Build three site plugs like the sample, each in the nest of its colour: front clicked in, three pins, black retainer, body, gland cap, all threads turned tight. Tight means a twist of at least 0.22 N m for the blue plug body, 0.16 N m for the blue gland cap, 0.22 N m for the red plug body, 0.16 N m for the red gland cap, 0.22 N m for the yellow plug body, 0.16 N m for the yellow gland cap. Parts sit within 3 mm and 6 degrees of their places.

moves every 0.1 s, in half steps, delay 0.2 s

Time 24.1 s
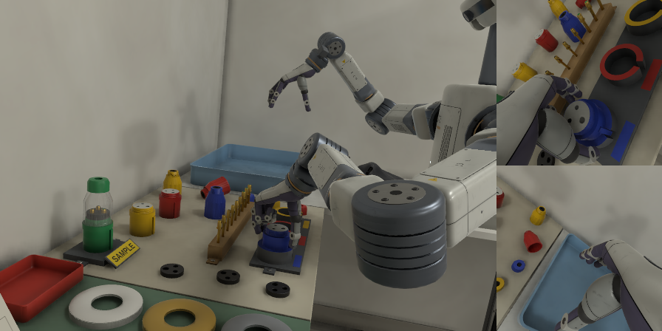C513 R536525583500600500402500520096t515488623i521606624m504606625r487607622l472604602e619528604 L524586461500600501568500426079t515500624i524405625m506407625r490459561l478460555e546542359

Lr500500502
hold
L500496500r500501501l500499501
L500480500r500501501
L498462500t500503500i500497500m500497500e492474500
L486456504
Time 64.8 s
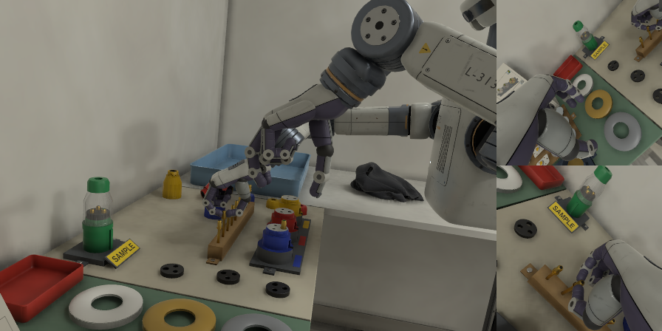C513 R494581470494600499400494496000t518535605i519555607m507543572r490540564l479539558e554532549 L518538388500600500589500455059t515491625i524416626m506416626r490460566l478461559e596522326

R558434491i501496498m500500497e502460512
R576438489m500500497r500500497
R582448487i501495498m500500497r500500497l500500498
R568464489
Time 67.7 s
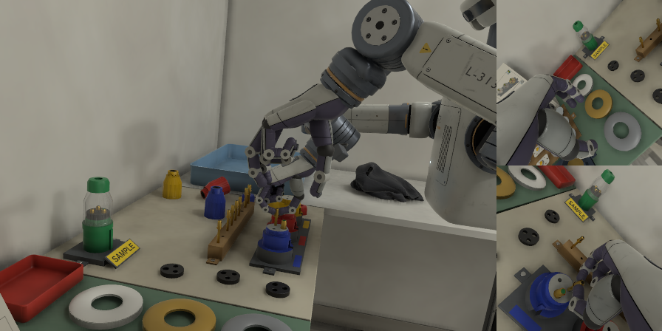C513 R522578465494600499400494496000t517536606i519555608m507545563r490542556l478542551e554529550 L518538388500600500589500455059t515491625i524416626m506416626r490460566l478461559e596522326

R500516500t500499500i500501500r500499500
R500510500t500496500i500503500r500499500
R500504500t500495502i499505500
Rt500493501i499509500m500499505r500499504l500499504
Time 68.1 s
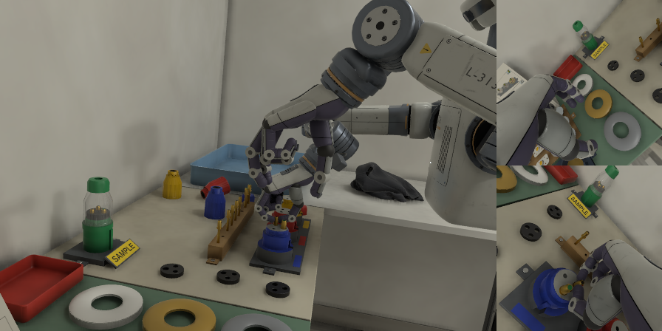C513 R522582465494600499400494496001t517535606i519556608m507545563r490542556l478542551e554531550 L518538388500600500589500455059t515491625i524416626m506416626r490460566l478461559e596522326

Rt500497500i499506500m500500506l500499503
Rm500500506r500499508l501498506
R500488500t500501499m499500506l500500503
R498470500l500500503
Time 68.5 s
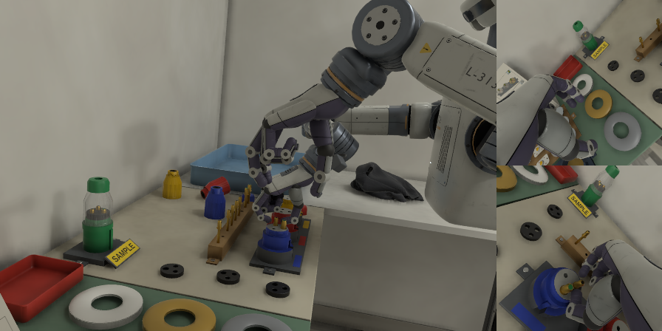C513 R522582465494600499400494496011t517529607i518564608m507544568r490541560l478541554e554531550 L518538388500600500589500455059t515491625i524416626m506416626r490460566l478461559e596522326

R484458498500510500500m500499504r500500502l500500502
R462462494500524500500
R434478489502538498500r500500501
R410496485502552500500l500500501e479496426
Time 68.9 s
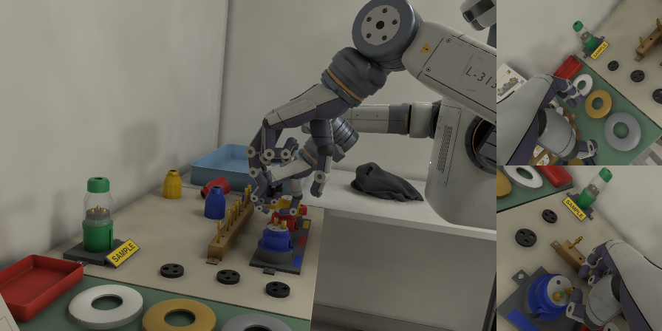C513 R520576465494600499400494501009t517529606i518564608m506544573r490540565l478540558e554529550 L518538388500600500589500455059t515491625i524416626m506416626r490460566l478461559e596522326

R400508485500558500500e481502414
R402516485500558500500e485506408 Le498502500
R422520489500546500500l501499501e491510422
R448524494502532502500e496512444
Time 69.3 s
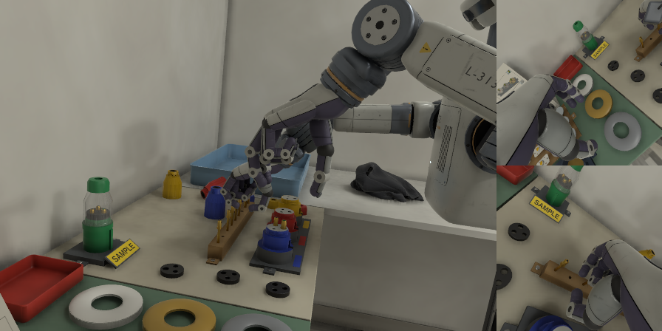C513 R502576462495600502407495536009t517529606i518564608m507543574r490540566l478540559e550528536 L518538388500600500589500455059t515491625i524416626m506416626r490460566l478461559e596522326

R470518498500518502500
R488512500
hold
hold
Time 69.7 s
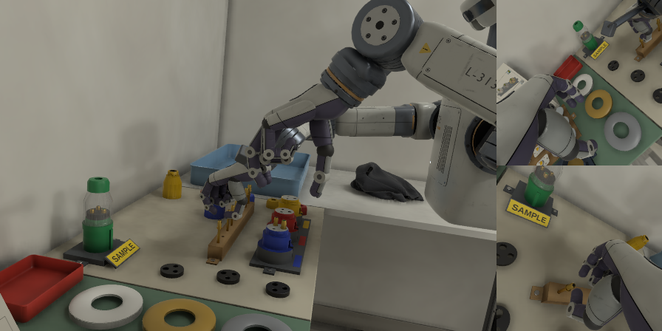C513 R493580461496600503416495554009t517529606i518564608m507543574r490540566l479539560e549530523 L518538388500600500589500455059t515491625i524416626m506416626r490460566l478461559e596522326

hold
R500510502502500502500
R500520502t500505500i500495500
R500526500
R500524500i500495500
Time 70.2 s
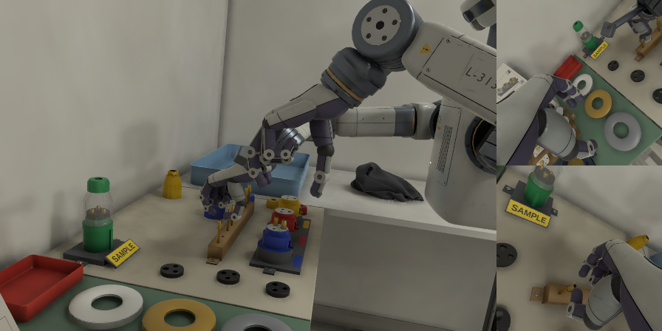C513 R493580461495600503416494554009t517529606i518564608m507543574r490540566l479539560e549531523 L518538388500600500589500455059t515491625i524416626m506416626r490460566l478461559e596522326

R500516500t500502500i501495500
Ri501495500
Rt500501500i501495500
hold
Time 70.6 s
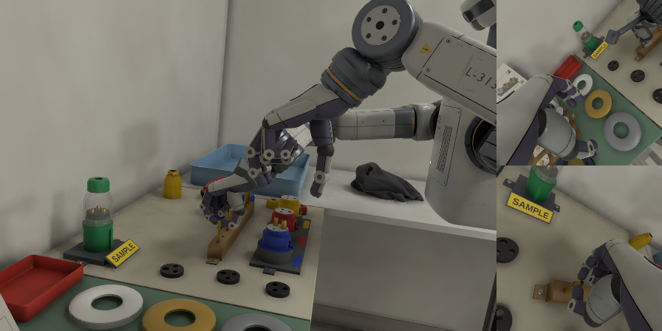C513 R493585461495600504416493554002t517534606i518559608m507543574r490540566l479539560e549533523 L518538388500600500589500455059t515491625i524416626m506416626r490460566l478461559e596522326

Rt500501499i500498499
R500488500t500503497i500497497m500500497r500500497l500500498
R500468500t501504497i501496497
R504448500t501505497i501495497m500500497l501500497
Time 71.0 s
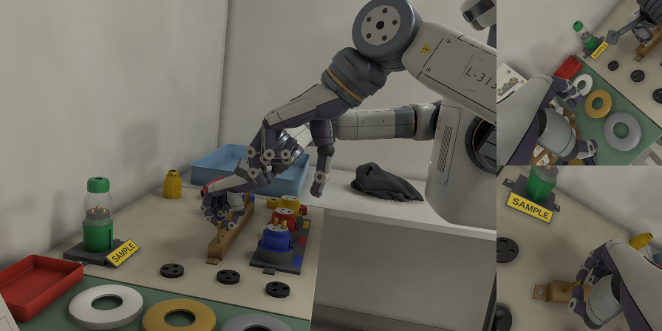C513 R493585461495600504416493554000t517534607i519555609m507543574r490540566l479539560e549533523 L518538388500600500589500455059t515491625i524416626m506416626r490460566l478461559e596522326

R512438500t501505499m500500497r500500497l501501497e496462506
R534436500m500500497e498456516
R560434501m500500497r500500497l500500498e498440522
R578438501t500505498m500500497r500500497l500500498e502428524
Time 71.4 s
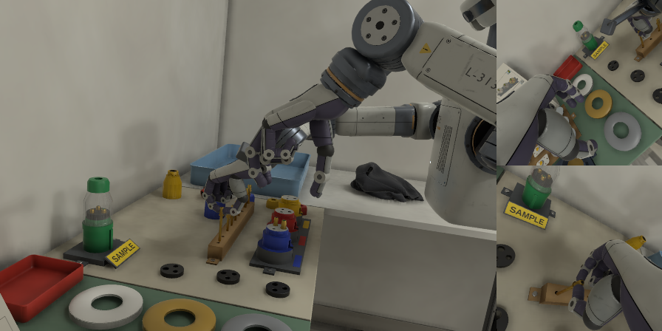C513 R494576461495600504416493554000t518535605i519555607m507544570r490540563l479539556e548529524 L518538388500600500589500455059t515491625i524416626m506416626r490460566l478461559e596522326

R582448501e504430520
R570464501m500500497r500501497l500501498e504446510
R550482500e504462506
R528496500m500500497l500501498e504476506
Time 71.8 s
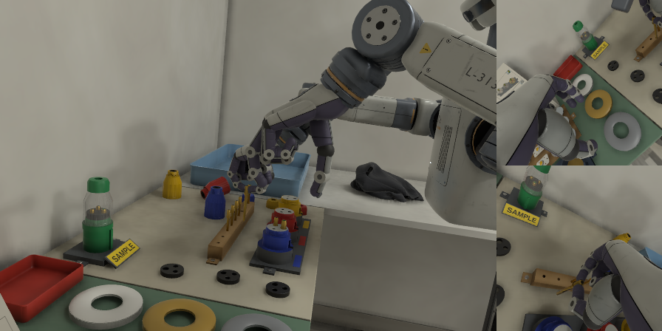C513 R508564462494600504416493554000t518536606i519555608m507544567r491540559l479540554e549516528 L518538388500600500589500455059t515491625i524416626m506416626r490460566l478461559e596522326

R512502500m500501498r499501499
hold
hold
Rr500501499l500501499
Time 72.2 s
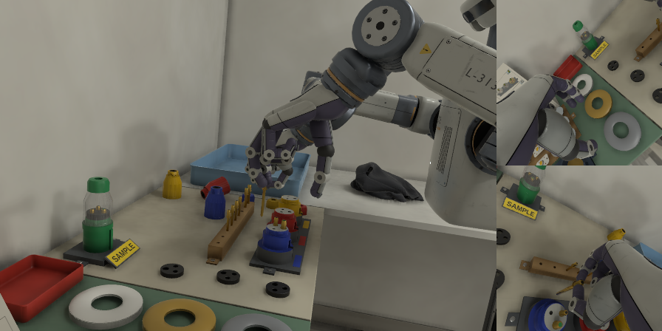C513 R515562462494600504416493554000t517536606i519555608m507544564r490541557l479541552e549510529 L518538388500600500589500455059t515491625i524416626m506416626r490460566l478461559e596522326

R504500500
R522500496
R538504494
R536516494
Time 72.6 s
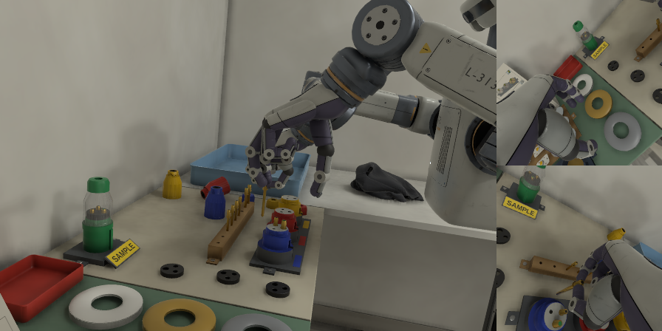C513 R515562462494600504416493554000t517536606i519555608m507545563r490542556l478542551e549510528 L518538388500600500589500455059t515491625i524416626m506416626r490460566l478461559e596522326

R524526496
R510528498
R502524500
R500518500
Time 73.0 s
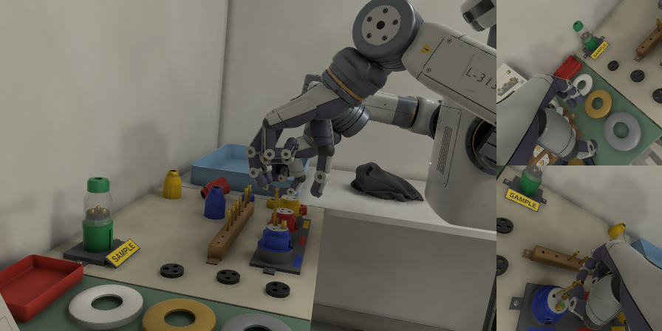C513 R522565461494600504416493554000t517536606i519555608m507545563r490542556l478542551e549512528 L518538388500600500589500455059t515491625i524416626m506416626r490460566l478461559e596522326

R500516498
hold
R500504500
hold
